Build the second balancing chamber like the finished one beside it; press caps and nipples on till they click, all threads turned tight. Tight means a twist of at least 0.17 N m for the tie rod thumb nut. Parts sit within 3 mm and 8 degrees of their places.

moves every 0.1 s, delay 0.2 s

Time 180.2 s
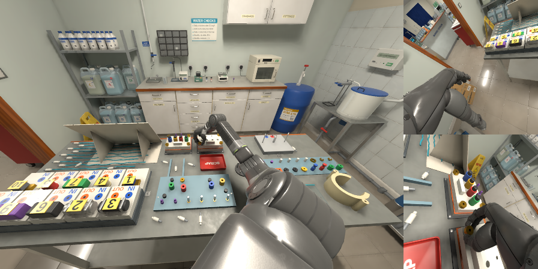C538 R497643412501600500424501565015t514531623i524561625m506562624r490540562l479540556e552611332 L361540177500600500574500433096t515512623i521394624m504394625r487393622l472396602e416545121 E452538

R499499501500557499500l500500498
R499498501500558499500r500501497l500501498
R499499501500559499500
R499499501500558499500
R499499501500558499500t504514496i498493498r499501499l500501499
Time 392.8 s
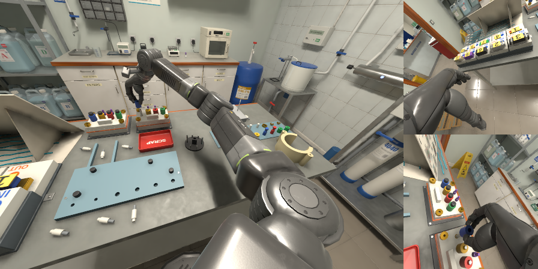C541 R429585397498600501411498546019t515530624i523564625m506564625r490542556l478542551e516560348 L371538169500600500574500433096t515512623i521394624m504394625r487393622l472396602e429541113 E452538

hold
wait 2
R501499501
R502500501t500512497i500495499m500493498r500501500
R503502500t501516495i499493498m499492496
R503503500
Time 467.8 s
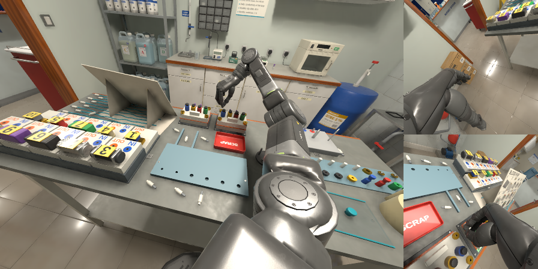C541 R533582401500600500404500472000t516543622i524551626m505549625r490542560l479540554e573560343 L370539169500600500574500433096t515512623i521394624m504394625r487393622l472396602e429542113 E452538

Rt500501500
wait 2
R498509501
R496518502500499500500t500496500i500502500m500504500r500499502l500500501
R496522502t500487502i500511501m501513501r500498503l501498503
R498519501t500482502i502517501m501517501r500498504
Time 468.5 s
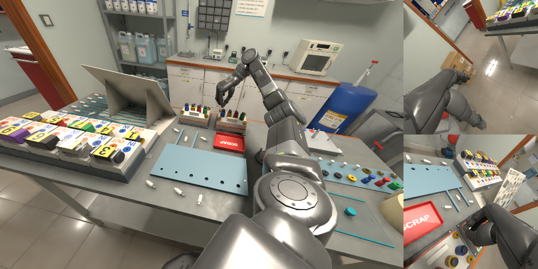C541 R532583401500600500404500472000t516543622i524551626m505549625r490542560l479540554e573561343 L370539169500600500574500433096t515512623i521394624m504394625r487393622l472396602e428542113 E452538

R499512500i500515500m501515501r500499503l501499503
Ri499508499r500500502l500500502
Rt499497500r500500502
Rt499499500r500501501l500500501
Rt499500500
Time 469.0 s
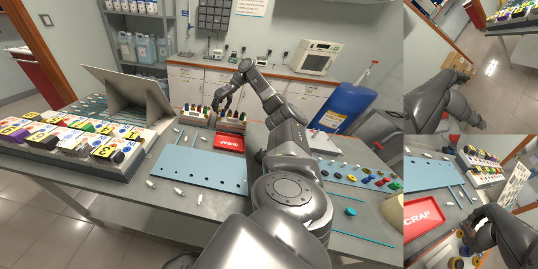C541 R531592401500600500404500471027t516526624i524568626m506567626r490540565l479539558e574563342 L370538169500600500574500433096t515512623i521394624m504394625r487393622l472396602e428542113 E452538

R500506500
R500517500
R499524499
R499525500
R500519500t500505500i500495500m500494499
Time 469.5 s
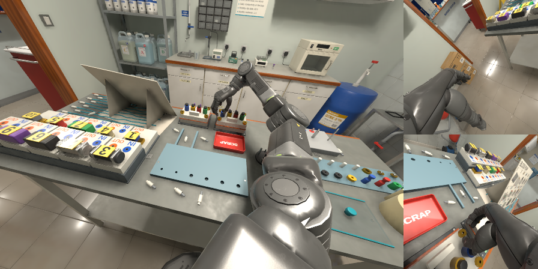C541 R532596401500600500404500471028t515525624i524568625m506568626r490540566l479539559e575563341 L370539169500600500574500433096t515512623i521394624m504394625r487393622l472396602e428542113 E452538

R500509500
R500501500499501500500t500505500i500495500m500494500
R500499499t500504500i500495500m500496500
R500499500500513499500t501505499i500497499m500498499
R500500500501535499500t502514496i499494498m499494497r500500497l500501498
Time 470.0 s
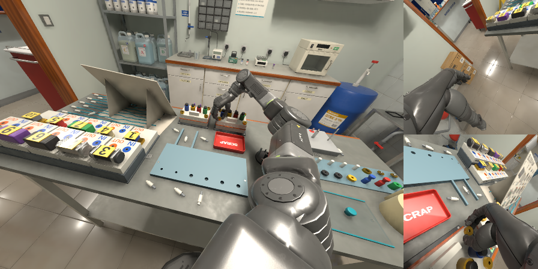C541 R532602401500600499404500472019t515529625i524563625m506563626r490540566l479539559e577565340 L370538169500600500574500433096t515512623i521394624m504394625r487393622l472396602e428542113 E452538

R500499500501550500500t503521492i498492496m499491495l501500497
R500499499500556501500t503523491i498489496m499490495r500500497l501501497e539451466
R500499499500552501500t503526489i497485495m500487494r500500497l501501497
R499498500500544501500t503528487i497483494m500485493r500500497
R499499500500539500500t503529486i497482493m500484492r500500497l500500498
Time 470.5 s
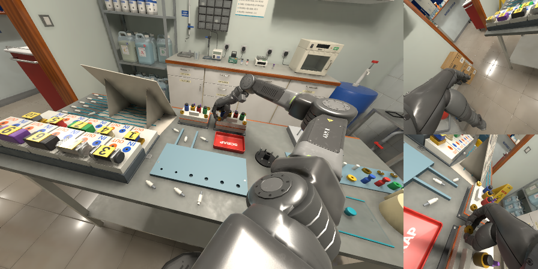C541 R532603401501600499409501542013t515534623i524562625m505562625r490540563l479539556e592550329 L370538169500600500574500433096t515512623i521394624m504394625r487393622l472396602e428542113 E452538

R499498500501532500500t503528487i497483493r500500497l500500498
R499498500501518500500t503527488m499485493l500500498
Rr500501497l500501498
R499498501500501500500t503527488i498484494
Rt502525489i498485495m500487494l500501499
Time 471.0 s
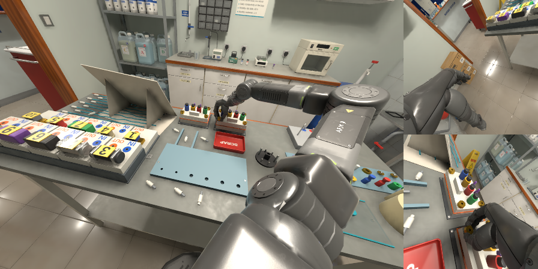C541 R532603401500600500442500582013t515534623i523562625m506561624r490540558l479540553e595538323 L370539169500600500574500433096t515512623i521394624m504394625r487393622l472396602e428542113 E452538

Rt502524490i498486495r499501499l500501499
Rt501516494i497490497m500491496
Rt500514495i498491497m500492497r500501499
Rt500514495m500493497r500501499
R500497500
Rt500516494m500492496
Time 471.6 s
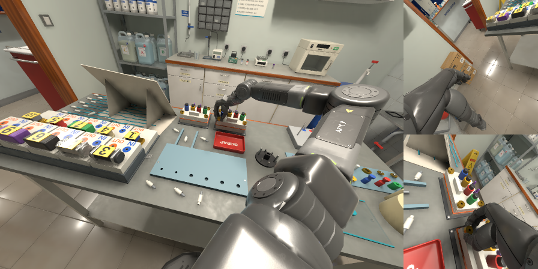C541 R532603401500600500442500582013t516533623i524562625m505561625r490542556l478542551e595538323 L370538169500600500574500433096t515512623i521394624m504394625r487393622l472396602e428542113 E452538

Rt501519493i498489496m500490495
Rt501523491i497486495m500488494
Rt502527488i497484494m500486493
Ri497485494
R499497501t501513496i499493498m500494497
Rt500499500i500501500m499500500
R498498501500499500500t500499500m500501500
R498498501t500499500i500502500m500502500
Rt500499500i500502500m500503500
Rt500497500i500504500m500504500
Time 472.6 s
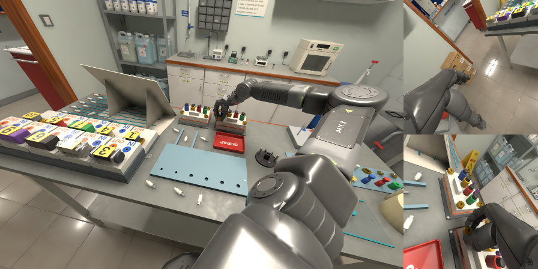C541 R532602401500600500442500581017t516531624i525563625m505562625r490543556l478542551e595538324 L370538169500600500574500433096t515512623i521394624m504394625r487393622l472396602e428542113 E452538

Rt500497499
Rm500502500
Rt500498500m500502500r500498503l500499501
R499500500i499501500r500498506l501498505
Rm501502500r500499505l500499504
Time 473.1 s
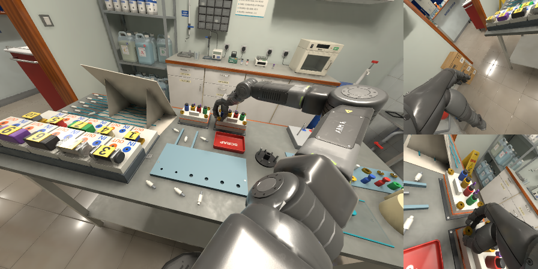C541 R531602401500600500442500581024t516527623i525567625m506566625r490543556l478542551e595539324 L370539169500600500574500433096t515512623i521394624m504394625r487393622l472396602e428542113 E452538

R499501500t500499501r500500503l500499503
Rr500501504l501498503
R499501500
Rr500500502l501499502
Rr500499502l500500501
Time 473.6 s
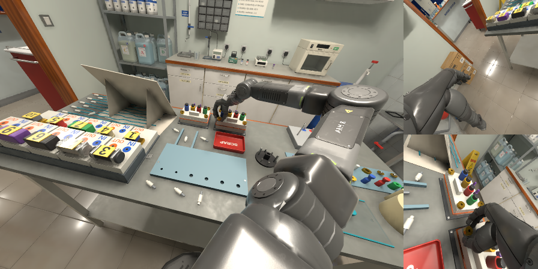C541 R531602401500600500442500581028t515525624i524568625m506568625r490541563l479539557e595539324 L370539169500600500574500433096t515512623i521394624m504394625r487393622l472396602e428542113 E452538

Rr500499502
R499500501500495500500r500499503l500501501
R500500501499483500500
R500500501499471500500r500500501l500501501
R499500501500464500500r500500499
R499500501500457500500
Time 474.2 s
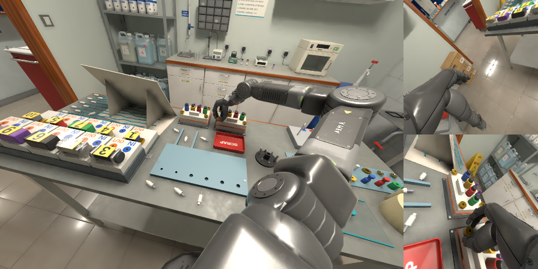C541 R532603401500600500434501575028t515525625i524568625m507568625r490540567l479539559e595540324 L370539169500600500574500433096t515512623i521394624m504394625r487393622l472396602e428542113 E452538

R499499501500451500500
R498499501500447500500
R499500500501445500500t500502500i500499500m500499501
R499501499500462500500t500505500i500495500m500496501
R500500499500484499500t500505500
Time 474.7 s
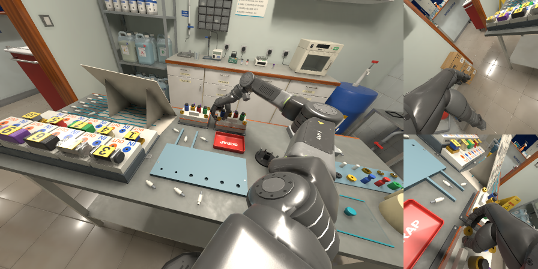C541 R531602401500600500400500505028t515525625i524568625m507568625r490540566l479539559e586558334 L370538169500600500574500433096t515512623i521394624m504394625r487393622l472396602e428542113 E452538

Rt499500500i500495500m500494500
R501499499500502499500t499502499i500499500m500498499
R501500500500519499500t501513496i499495498m500494497r500501499l500500499
R500500501500541499500t503526491i498489496m499489495r500500497l500500497
R500499500500553500500t504535484i498483493m499483492l501500497e546452466
